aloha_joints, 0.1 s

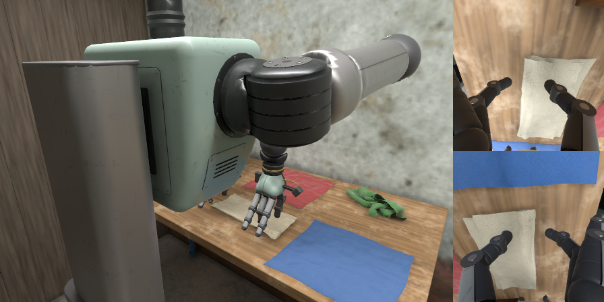R joints 101 13 -119 124 -62 -5 19, 346 -43 60, -1 1 -100, -100 2 1, 51, tips 0 -35 145, 23 95 136, 0 34 146, -23 96 135. L joints 102 38 -124 133 -64 -10 0, 352 178 60, -1 1 -100, 100 -1 -1, 50, tips 0 34 145, 23 -103 129, 0 -34 146, -23 -103 129. Torso joints 780. Base. Camera -287 -435 520, 71 63 -32, 66 -75 -2
[1.778, 0.655, -2.164, 2.321, -1.121, -0.180, -0.006, 0.40, 0.000, 0.034, 0.145, 0.023, -0.103, 0.129, 0.000, -0.034, 0.146, -0.023, -0.103, 0.129, 1.754, 0.220, -2.071, 2.171, -1.082, -0.094, 0.326, 0.40, 0.000, -0.035, 0.145, 0.023, 0.095, 0.136, 0.000, 0.034, 0.146, -0.023, 0.096, 0.135, 0.780, 0.000, 0.000, 0.000]

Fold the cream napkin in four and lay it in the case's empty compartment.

[1.794, 0.641, -2.152, 2.297, -1.123, -0.149, -0.116, 0.47, 0.000, 0.039, 0.145, 0.023, -0.103, 0.129, 0.000, -0.038, 0.146, -0.023, -0.103, 0.129, 1.756, 0.223, -2.051, 2.201, -1.100, -0.134, 0.465, 0.47, 0.000, -0.039, 0.145, 0.023, 0.099, 0.132, 0.000, 0.037, 0.146, -0.023, 0.100, 0.131, 0.782, 0.000, 0.000, 0.000]
